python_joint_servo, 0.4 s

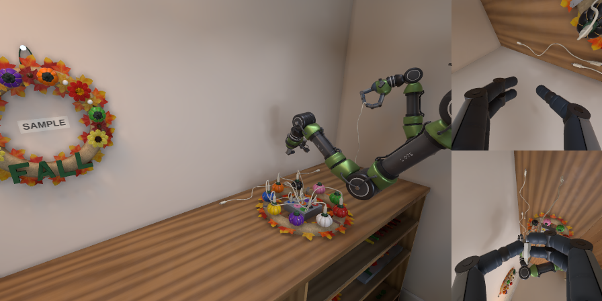R joints 17 39 129 44 -98 -165, 586 -215 445, 36 49 -79, -87 -12 -47, 5, tips 0 -12 128, 12 10 130, -12 10 130. L joints 3 31 99 5 -99 -84, 712 145 245, 45 -68 -58, 26 72 -64, 30, tips 0 24 145, 12 -23 147, -12 -23 147. Torso joints 612. Base. Camera -89 1071 630, 81 -50 -31, -53 -85 -3
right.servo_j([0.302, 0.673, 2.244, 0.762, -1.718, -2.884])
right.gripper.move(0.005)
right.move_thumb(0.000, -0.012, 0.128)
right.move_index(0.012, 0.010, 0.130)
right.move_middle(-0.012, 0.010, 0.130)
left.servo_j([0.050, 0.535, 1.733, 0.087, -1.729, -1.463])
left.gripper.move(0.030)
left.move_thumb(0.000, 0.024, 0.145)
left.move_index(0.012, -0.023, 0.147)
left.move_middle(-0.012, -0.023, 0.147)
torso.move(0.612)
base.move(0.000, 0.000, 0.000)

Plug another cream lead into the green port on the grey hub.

right.servo_j([0.188, 0.389, 2.221, 0.667, -1.316, -2.854])
right.gripper.move(0.000)
right.move_thumb(0.000, -0.003, 0.124)
right.move_index(0.012, 0.004, 0.127)
right.move_middle(-0.012, 0.002, 0.125)
left.move_index(0.012, -0.024, 0.147)
